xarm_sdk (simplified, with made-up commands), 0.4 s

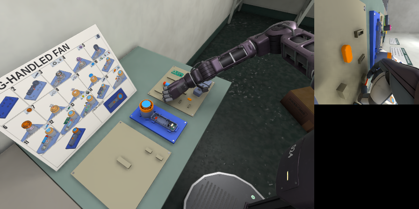R 534 -170 4, 75 -2 -66, 3 100 0, 10, tips 14 23 90, 15 56 92, 5 36 63, -8 34 56, -18 33 50. Base. Camera 290 247 561, 35 -50 -79, -83 -55 -2
arm.set_servo_cartesian([534.5, -170.3, 3.7, 179.7, 48.4, 177.8])
arm.set_gripper_position(109)
arm.move_thumb(14.3, 23.2, 90.4)
arm.move_index(14.6, 55.8, 91.7)
arm.move_middle(5.5, 36.5, 62.7)
arm.move_ring(-8.5, 33.8, 55.6)
arm.move_little(-17.6, 33.0, 50.1)
base.move(0.0, 0.0, 0.0)

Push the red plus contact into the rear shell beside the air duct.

arm.set_servo_cartesian([534.2, -170.5, 3.8, 179.7, 48.4, 177.8])
arm.set_gripper_position(40)
arm.move_thumb(14.3, 25.8, 90.4)
arm.move_index(14.6, 50.8, 91.7)
arm.move_middle(5.5, 36.5, 62.8)
arm.move_ring(-8.5, 33.9, 55.8)
arm.move_little(-18.2, 32.2, 49.6)
base.move(0.1, 0.2, 0.0)
